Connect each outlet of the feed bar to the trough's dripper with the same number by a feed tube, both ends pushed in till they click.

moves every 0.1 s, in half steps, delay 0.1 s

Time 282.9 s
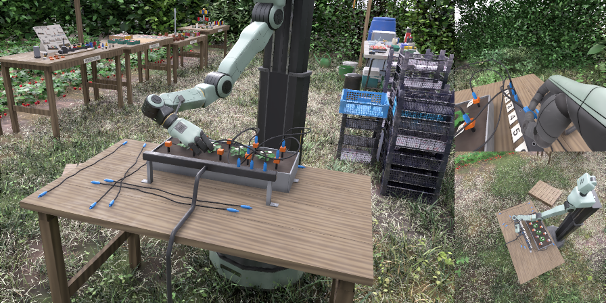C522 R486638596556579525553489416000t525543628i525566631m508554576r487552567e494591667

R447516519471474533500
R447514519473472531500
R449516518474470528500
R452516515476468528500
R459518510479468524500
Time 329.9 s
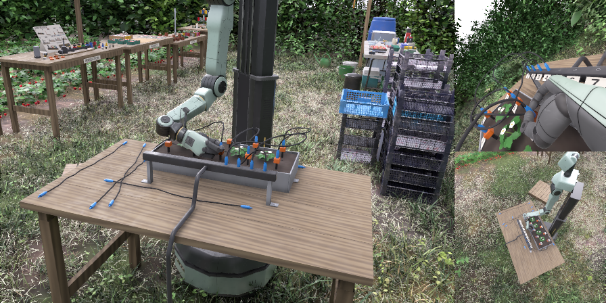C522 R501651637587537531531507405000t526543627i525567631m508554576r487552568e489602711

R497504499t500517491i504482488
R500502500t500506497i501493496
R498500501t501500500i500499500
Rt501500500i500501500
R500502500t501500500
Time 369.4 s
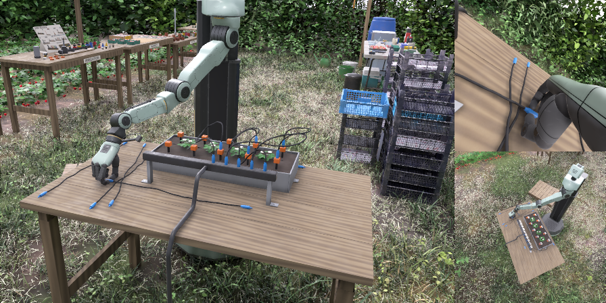C522 R385685616499600495461495408002t522540628i525570630m508552589r487548580e446610714

Rt500499500i500499500
Rt500502498i500497498m500500498r500500498
Rt500505497i501495497m500500496r500500496
Rt501506497i501495497
Rt501507498i501494498m500500496r500500496
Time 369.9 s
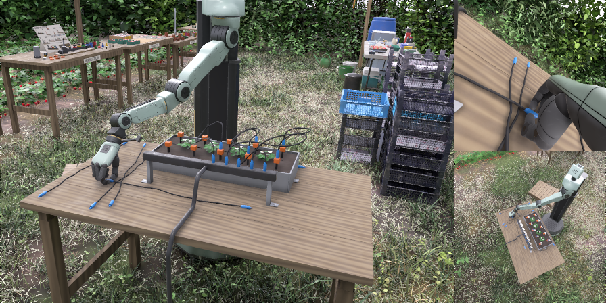C522 R385685616499600495461495408000t522540627i525567630m508552587r487549578e446610714

Rm500500496r500500497
Rm500500496r500500497
Rm500500496r500501497
Rt501507498i501493497m500500496r500501497
R501496502t501508497m500500496r500501497
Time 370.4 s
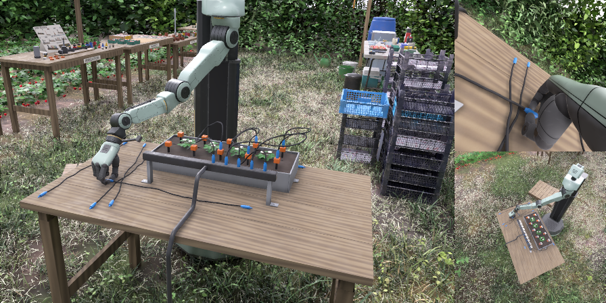C522 R385685616499600495461495408000t522541628i525567630m508552581r487549572e446611714

R501488502i502492496m500501497r500501497
R500480500t501508497
R499476503m500502499r500501498
R493472515497500499500
R484470533496500495500
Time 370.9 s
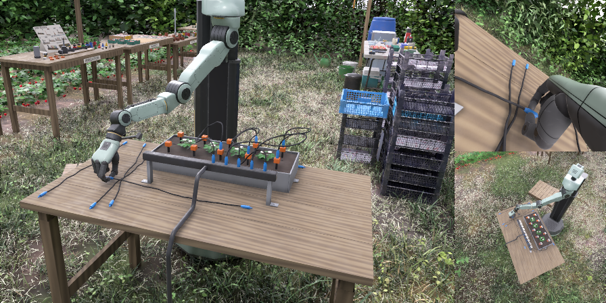C522 R385681617499600495461495408000t522542628i526567630m508554576r487551568e447613715

R473476556497502492500
R465482574497502492500
R459490589500504494500
R455494596502504495500
R454498599503504497500
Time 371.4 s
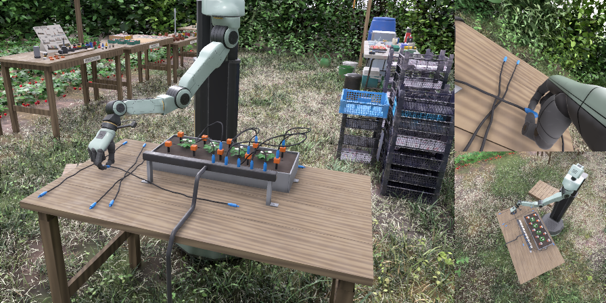C522 R379676631503600493459494409000t522542628i526567630m508554576r487551567e445622727

R452500599504506501500
R452506598504506501500
R452510598505504502500
R451512596
R453514595503500503500
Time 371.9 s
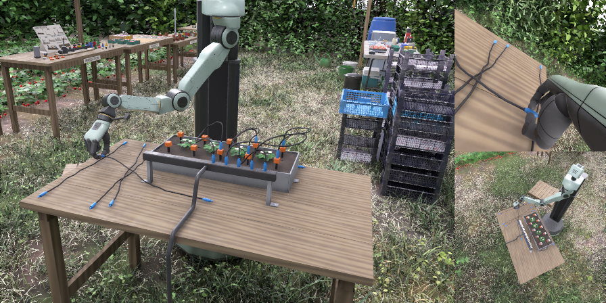C522 R366676658503600495455497411000t522542628i526567630m508554576r487551567e443629741

R455512588504498505500
R460512578501496504500
R463514564499494503500
R467516550499494503500
R470516536501494502500
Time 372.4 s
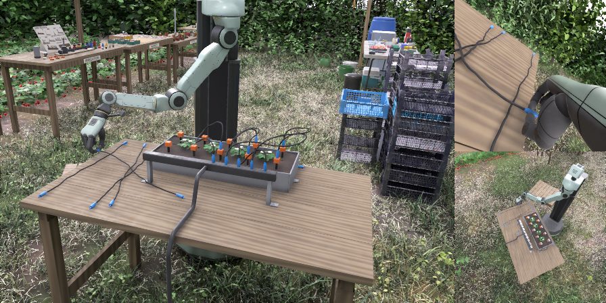C522 R353679682500600496456496410000t522542628i526567630m508554576r487551567e439631751

R476514523500496500500
R487508511498498501500
hold
hold
hold
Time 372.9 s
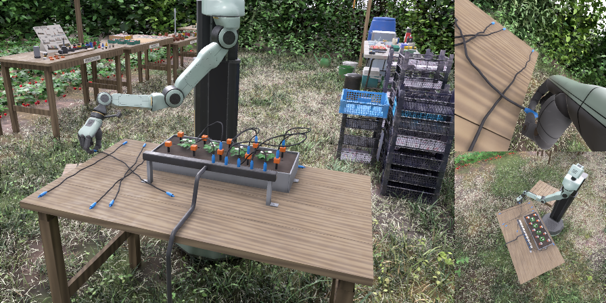C522 R347683689499600495460495408000t522542628i526567630m508554576r487551567e435628754

R500500500
Rt502508497r500501500
R500504500
R501512502501500502500
R499516503
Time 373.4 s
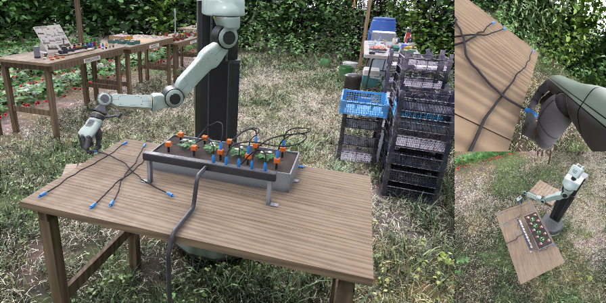C522 R347684689498600495460495408000t523542628i526567630m508554576r487552567e435628754

R498512501
R498508501t502507497i500493496
R500508500
R500508500
R500508500
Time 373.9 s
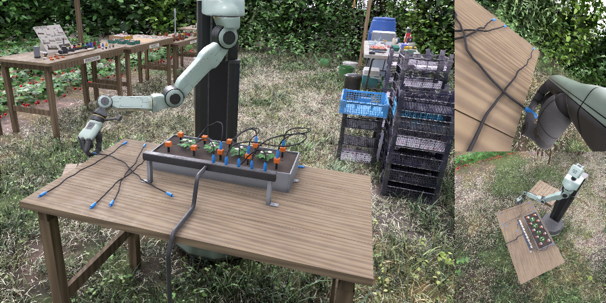C522 R346687690498600495460495408000t523542628i525567630m508554576r487552567e435628754

R502508499
R502510499
hold
R502506499
hold
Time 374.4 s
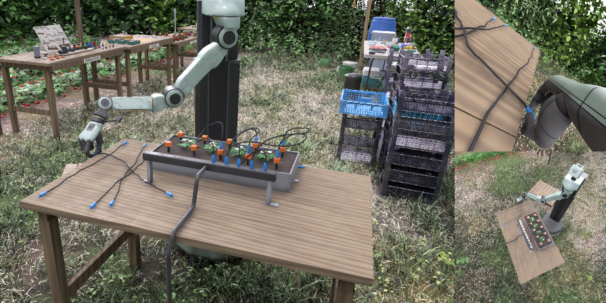C522 R347688690498600495460495408000t524542628i525567630m508554576r487552567e435628754

hold
hold
R500504500t501509497i502491496m500499501r500500501
R500506500t502517493i503484491m500499502r500499502
R500510500t503523488i505479486m500500501r500499501
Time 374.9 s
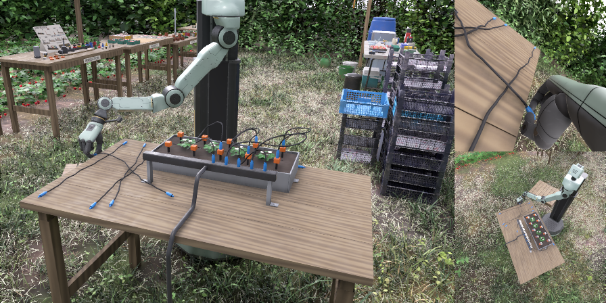C522 R347689690498600495460495408000t524542628i525567630m508554576r487552567e435628754

R502514499t503523487i504478485
R500514500t503523487i504477484m500500499r500500499
R500514500
Rm500500499
R500508500
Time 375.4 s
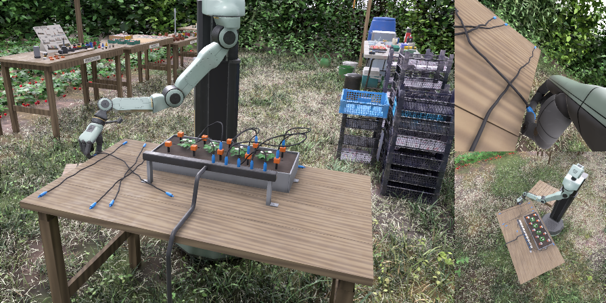C522 R347690690498600495460495408000t524543627i525567630m508554577r487551568e435628754

R492498503
R487484505
R487466505
R491446499
R498430475
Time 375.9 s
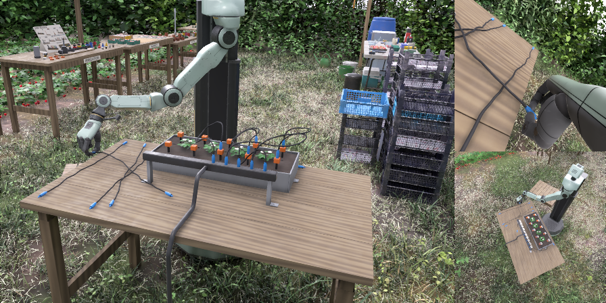C522 R344685690498600495460495408000t523543628i525566630m508554576r487551568e433627754

R504424452
R507422440
R506422439
R507422440
R505422441
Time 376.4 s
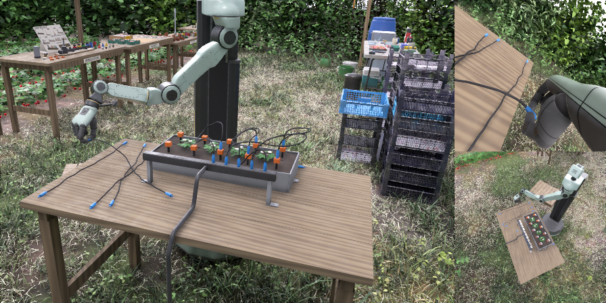C522 R346663676498600496460495408000t523543628i525566631m508554576r487551568e431622747

R507422440
R507424440
R507424440
R505422443
R509420448
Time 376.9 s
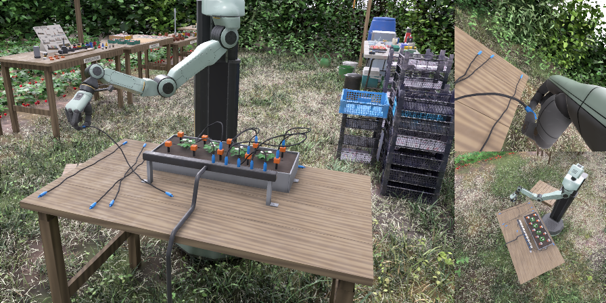C522 R347642660498600496460495408000t523543628i525566631m508554576r487551568e427611736

R512420456497500499500
R518418472494498500500
R525418491492498501500
R530416506490496501500
R534414518488496502500
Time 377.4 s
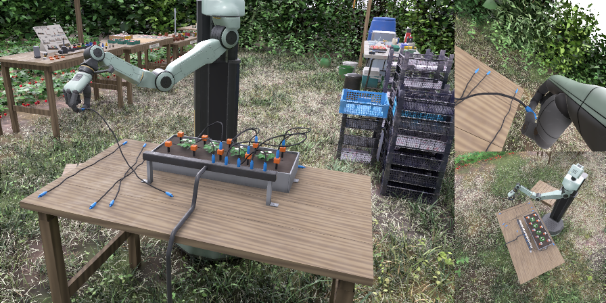C522 R352619652497600491461491408000t523543628i525566631m508554576r487551568e425602730

R536414525485496501500
R537416527487494500500
R535416528487494500500
R535414528487496500500
R538414529487496500500
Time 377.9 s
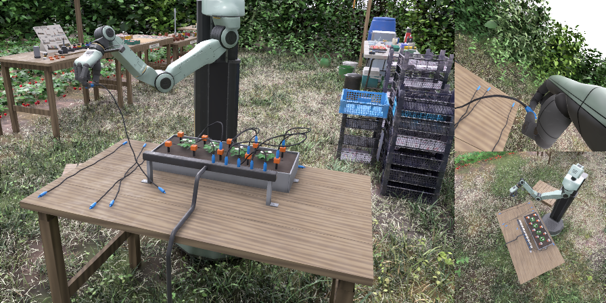C522 R362595658495597478466478409000t523543628i525566631m508554576r487551568e424604733

R538414529487494500500
R537414527487494500500
R535414528487496500500
R535414528487496500500
R537414527487494500500
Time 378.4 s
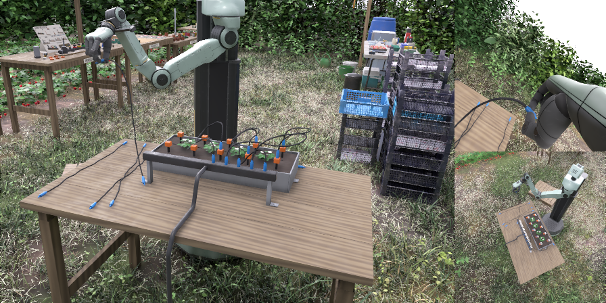C522 R372570665495594466470466411000t523543628i525566631m508554576r487551568e421600735

R538412529487494500500
R535418526489496500500
R521452516494498500500
R506486504
hold
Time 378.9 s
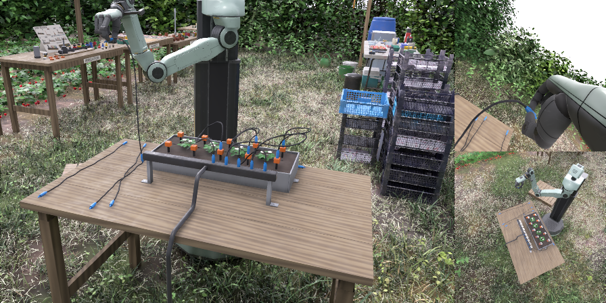C522 R381552671495590457473457414000t523543628i525566631m508554576r487551568e416593737

hold
hold
R501498502
hold
R501500497 B500500499
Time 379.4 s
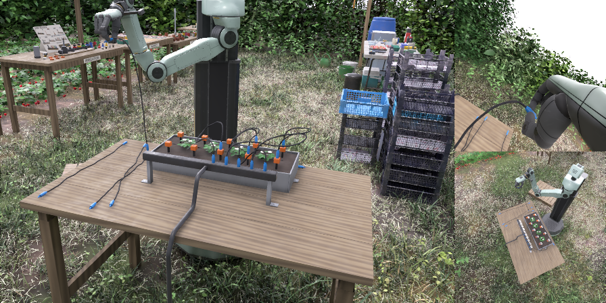C522 R381552671495590457473457414000t523543628i525566631m508554576r487551568e416593737

R504500494 B498500497
R507500489500498500500 B497500495
R509498488 B496500493
R511498483500498500500 B494500490
R515500476 B493500488
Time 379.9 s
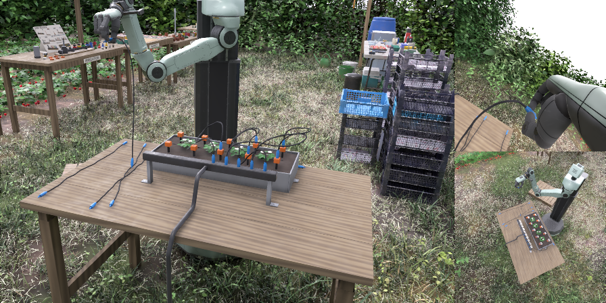C522 R380552671495590457472458414000t523543628i525566631m508554576r487551568e415593738

R519500470499496498500t504522488r500501499 B492500486
R523500464499494498500 B491500484
R526500459500494500500 B489500482
R531498455498494501500 B489500481
R535498449498494501500 B488500480
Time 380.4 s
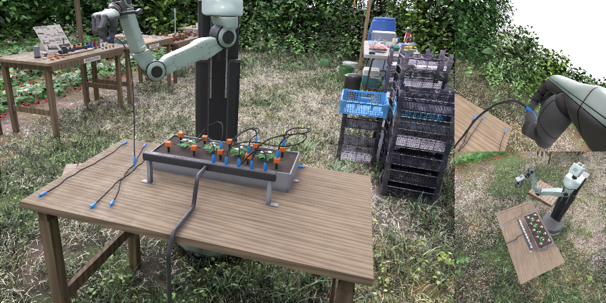C522 R377552673495590458471458414000t523543628i525566631m508554576r487552567e414592741

R536500447500494500500 B487500479
R540500444500492500500 B487500478
R541498441500492500500 B487500477
R542500439500492500500 B486500477
R544500438498492501500 B486500477
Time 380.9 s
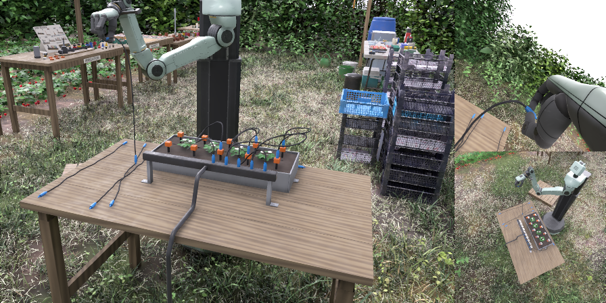C522 R375552674494590458470458415000t523543628i525566631m508554576r487552567e413592744

R544498438498492501500 B486500477
R544500438500490500500 B487500477
R544500438500490500500 B487500478
R543500440500492500500 B487500479
R543498442500492500500 B488500480
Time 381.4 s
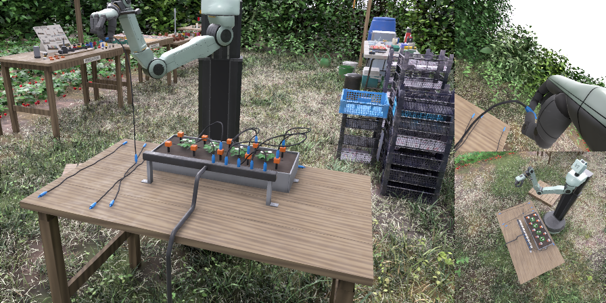C522 R375552675494590458470458415000t523543628i525566631m508554576r487552567e414591747

R542498445498492501500 B489500481
R539500448498492501500 B490500482
R536500451500492500500 B490500484
R533498456500494500500 B491500486
R533498461500494500500 B493500488
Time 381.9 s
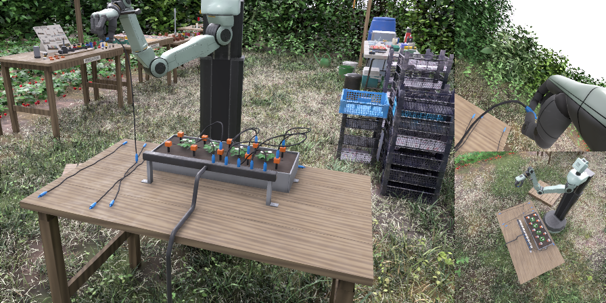C522 R376552674494590457470458414000t523543628i525566631m508554576r487552567e415589749

R530500466500494500500 B495500490
R525502470500494500500 B495500493
R521502476 B496500495
R518498485497498499500
R514498491497498499500t504522489i505477483
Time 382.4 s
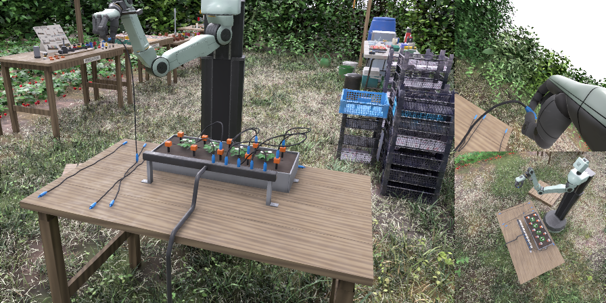C522 R378552672495590457472458414000t523543628i525566631m508554576r487552567e417589750

R512500492500498500500
R508500493
hold
hold
R499500503
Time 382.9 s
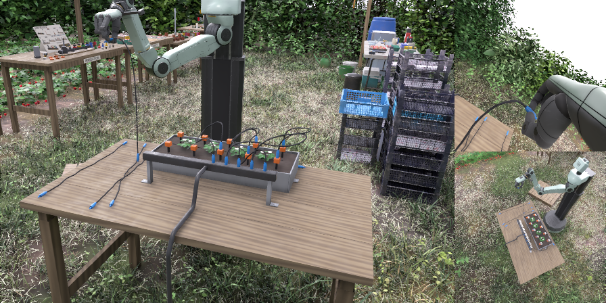C522 R381552670495590457473457414000t523543628i525566631m508554576r487552567e418589748

hold
hold
hold
hold
hold
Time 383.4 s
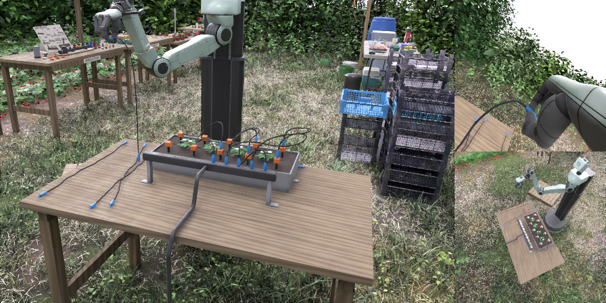C522 R380552671495590457473457414000t523543628i525566631m508554576r487552567e418589748

hold
hold
hold
hold
R520512502499502498500
R543528502498504494500
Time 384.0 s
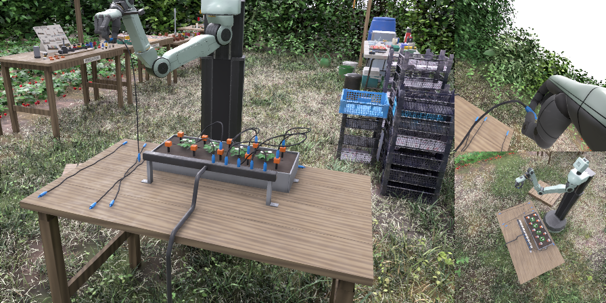C522 R380552671495590457473457414000t523543628i525566631m508554576r487552567e418589748

R560538502498506488500
R569544503498508484500
R575552503500508481500
R584558504499510479500
R589558505498510477500
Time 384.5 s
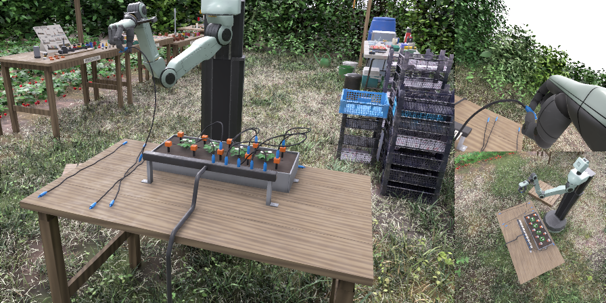C522 R395561671501589455463459417000t523543628i525566631m508554576r487552567e427604748

R591558504498510477500
R588558503498510477500
R588558503498508475500
R591556504498508475500
R592556503498510477500
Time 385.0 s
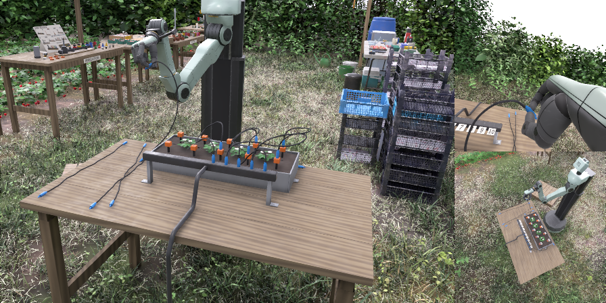C522 R423579673517586451445467423000t523543628i525566631m508554576r487552567e444622750

R592556502496510478500
R592556502495510479500
R592556503495510479500
R592554503495510479500
R592556502495510479500
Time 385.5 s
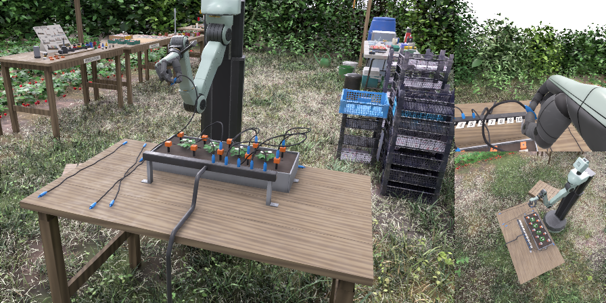C522 R449595673529578445432477431000t523543628i525566631m508554576r487552567e465638758

R592558502495510479500
R590560502492510477500
R588562503490510478500
R586564504488512479500
R586568504488512479500
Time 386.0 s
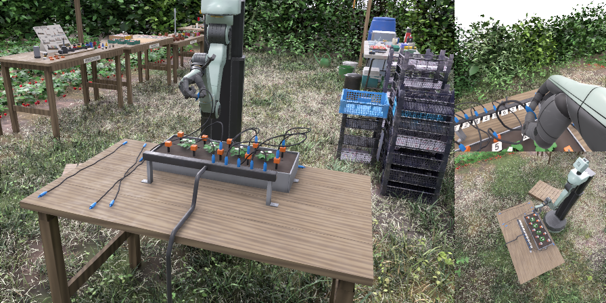C522 R475611674538567436421488440000t523543628i525566631m508554576r487552567e485651777

R584572504488512479500
R578572504488514479500
R569570503487514481500
R558566503488512483500
R546562503488508485500
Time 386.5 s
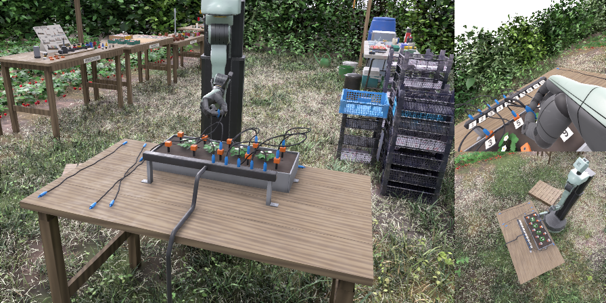C522 R496628674541553425413497451000t523543628i525566631m508554576r487552567e493656803

R534556501490504489500
R523548500493502492500
R513538502496502495500
R504522501t503521489i506477482
hold
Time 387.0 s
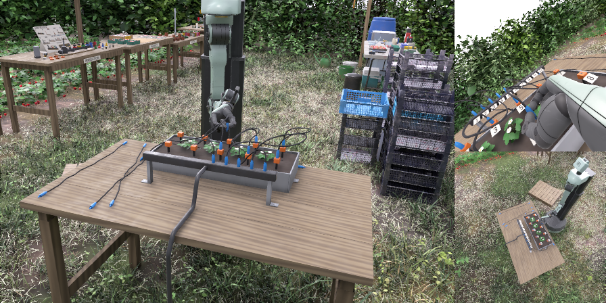C522 R506643674541541419410502456000t523543628i525566631m508554576r487552567e491656813

hold
hold
hold
hold
hold
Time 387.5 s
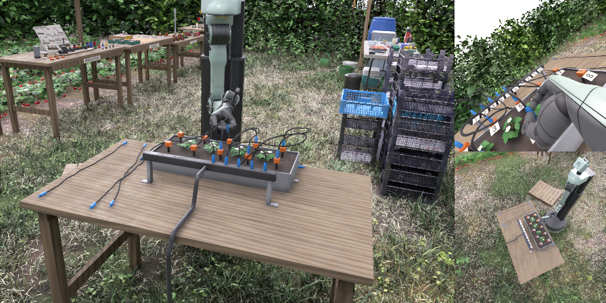C522 R506644674541541418410502456000t523543628i525566630m508554576r487552567e491656814

R499498498
hold
R500500500
hold
hold
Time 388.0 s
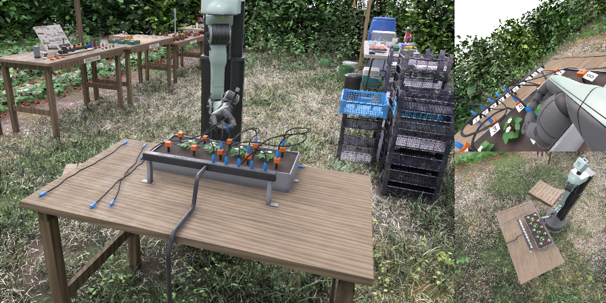C522 R506644674541541418410502456000t523543628i525566630m508554576r487552567e491656813

hold
hold
hold
hold
hold
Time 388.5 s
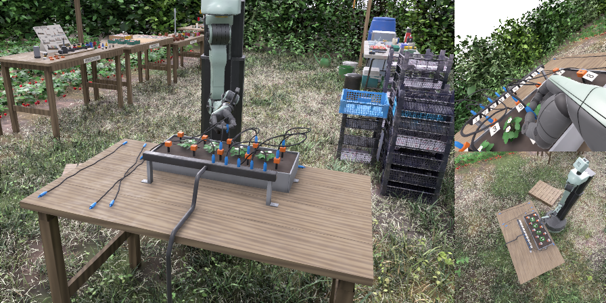C522 R506644674541541418410502456000t523543628i525566630m508554576r487552567e491656813

hold
hold
hold
R507500483497500499500
R513502466497500497500
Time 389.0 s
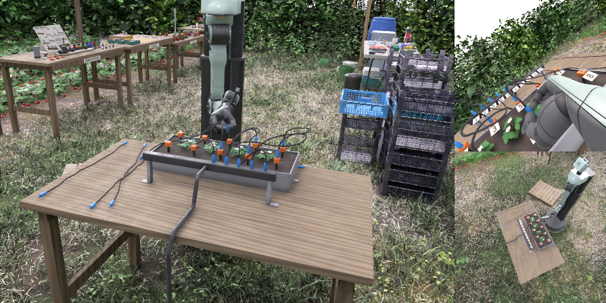C522 R506644674541541418410502456000t523543628i525566630m508554576r487552567e491656813

R515512459496500495500
R512520462
R507518478497502499500
R502510495
hold
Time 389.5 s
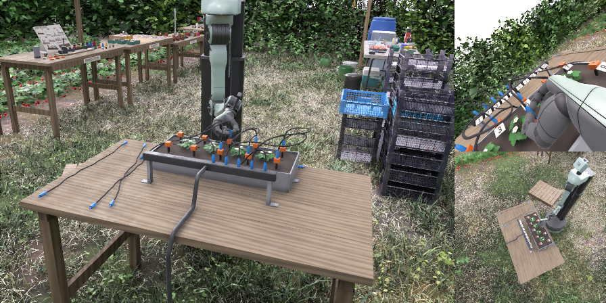C522 R509647665542538417410503456000t523543628i525566630m508554576r487552567e493656806

hold
hold
hold
hold
hold
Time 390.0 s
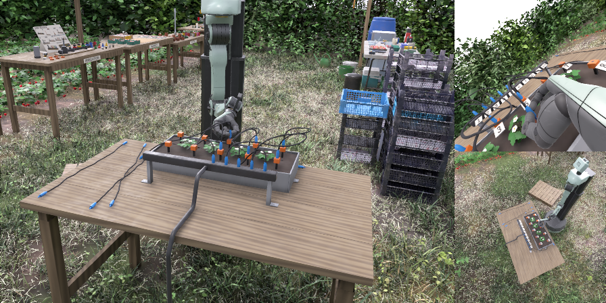C522 R509648665541537417410503457000t523543628i525566630m508554576r487552567e493656807

hold
hold
hold
hold
Rt502521490
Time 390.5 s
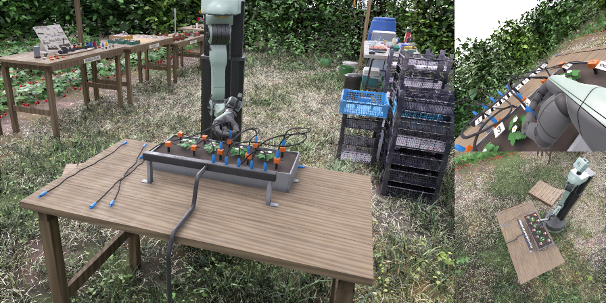C522 R509648665541537417410503457000t523543628i525566630m508554576r487552567e493656807

hold
R500502500
R498506501
R498510501
R500510500
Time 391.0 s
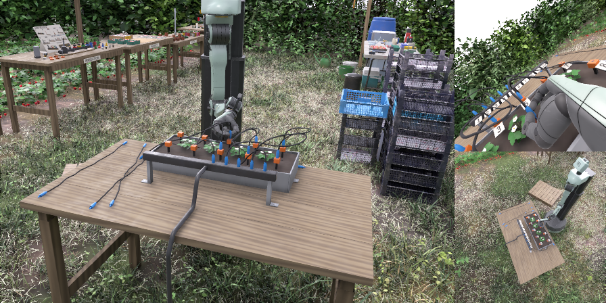C522 R509648665541537417410503457000t523543628i525566630m508554576r487552567e493656807

R500510500
hold
hold
hold
R500510500t503522489i506476481
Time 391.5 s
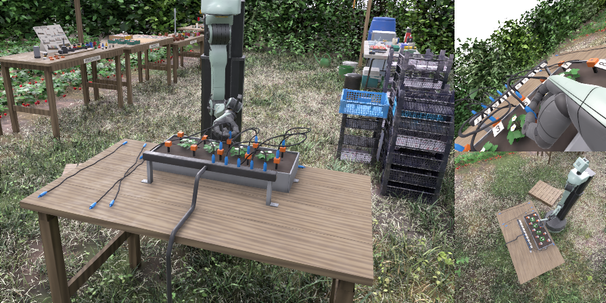C522 R509649665541537417410503457000t523543628i525566630m508554576r487552567e493656807

R500514500
R501518502
R501518502
hold
hold
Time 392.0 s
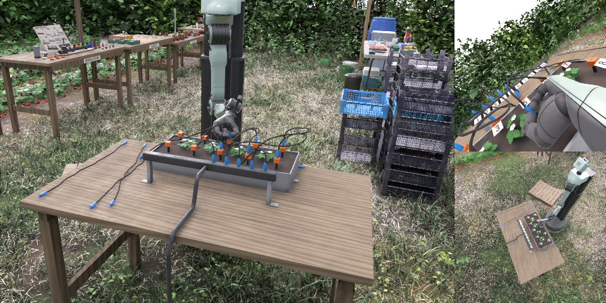C522 R509650665541536416410503457000t523543628i525566630m508554576r487552567e492656808

hold
R501520502
R501524502
R501528502t503524486i505477484
R503530501
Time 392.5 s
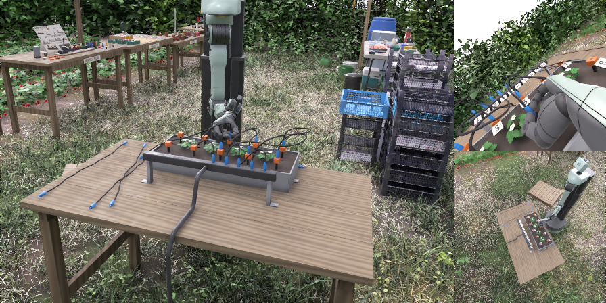C522 R509650666541536416410503457000t524543628i525566630m508554576r487552567e492656808

hold
hold
R503532501
R503534501
R503530501
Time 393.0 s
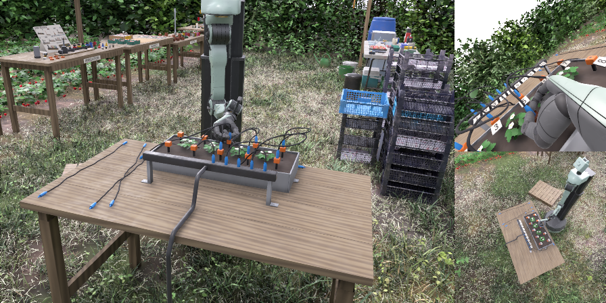C522 R509652666541536416410503457000t525543627i525567630m508554576r487552567e492656808

hold
hold
R500518500
R497508499
R496498499502500499500
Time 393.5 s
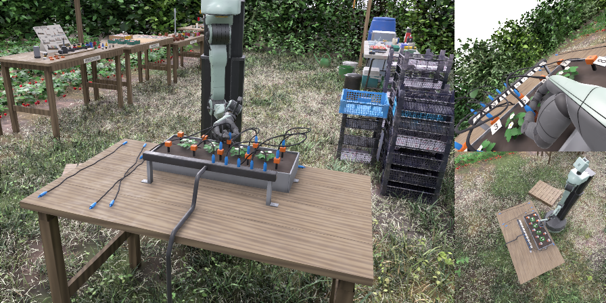C522 R509652666541536416410503457000t525543627i525566630m508554576r487552567e492656808

R496488499
R495488498
hold
hold
R497498499
